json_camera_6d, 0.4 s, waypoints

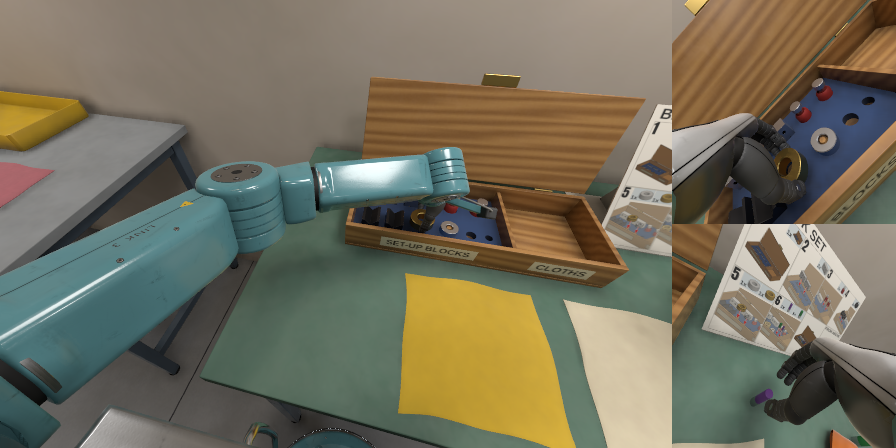R 682 105 454, 2 65 76, 74 -52 43, 34, tips 15 22 124, 21 71 125, 4 72 125. L 202 -14 598, 0 66 75, -30 72 -63, 45, tips 15 -16 124, 21 -76 125, 4 -77 125. Base. Head 12 48. Camera 492, 0 -67 -74
{"right": {"position": [0.682, 0.105, 0.454], "rotation": [-0.676, -0.548, 0.493, 0.737, -0.523, 0.428], "gripper": 0.034, "thumb": [0.015, 0.022, 0.124], "index": [0.021, 0.071, 0.125], "middle": [0.004, 0.072, 0.125]}, "left": {"position": [0.202, -0.014, 0.598], "rotation": [0.954, 0.224, -0.198, -0.299, 0.720, -0.627], "gripper": 0.045, "thumb": [0.015, -0.016, 0.124], "index": [0.021, -0.076, 0.125], "middle": [0.004, -0.077, 0.125]}, "base": [0.000, 0.000, 0.000], "head": [0.211, 0.836]}

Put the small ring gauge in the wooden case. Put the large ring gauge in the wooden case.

{"right": {"position": [0.682, 0.105, 0.454], "rotation": [-0.676, -0.548, 0.493, 0.737, -0.523, 0.428], "gripper": 0.034, "thumb": [0.015, 0.022, 0.124], "index": [0.021, 0.071, 0.125], "middle": [0.004, 0.071, 0.125]}, "left": {"position": [0.202, -0.007, 0.606], "rotation": [0.954, 0.224, -0.198, -0.299, 0.720, -0.626], "gripper": 0.031, "thumb": [0.017, -0.036, 0.120], "index": [0.020, -0.065, 0.123], "middle": [0.004, -0.069, 0.124]}, "base": [0.000, 0.000, 0.000], "head": [0.212, 0.835]}
